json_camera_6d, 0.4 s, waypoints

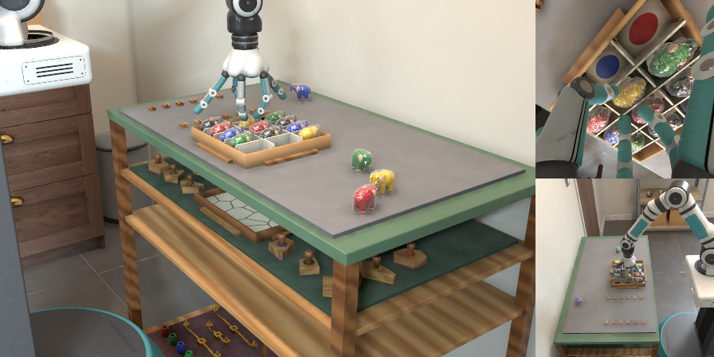R -49 -155 1549, 1 92 38, 44 34 -83, 34, tips 0 -25 146, 112 -37 130, 15 20 146, -15 21 147, -108 -35 134. Base. Camera 522, 0 -92 -38
{"arm": {"position": [-0.049, -0.155, 1.549], "rotation": [0.900, -0.176, 0.399, 0.436, 0.340, -0.833], "gripper": 0.034, "thumb": [0.000, -0.025, 0.146], "index": [0.112, -0.037, 0.130], "middle": [0.015, 0.020, 0.146], "ring": [-0.015, 0.021, 0.147], "little": [-0.108, -0.035, 0.134]}, "base": [0.000, 0.000, 0.000]}

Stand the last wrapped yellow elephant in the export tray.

{"arm": {"position": [-0.049, -0.157, 1.548], "rotation": [0.900, -0.174, 0.400, 0.436, 0.340, -0.834], "gripper": 0.035, "thumb": [0.000, -0.025, 0.146], "index": [0.112, -0.036, 0.130], "middle": [0.015, 0.021, 0.146], "ring": [-0.015, 0.020, 0.147], "little": [-0.112, -0.037, 0.130]}, "base": [0.000, 0.000, 0.000]}
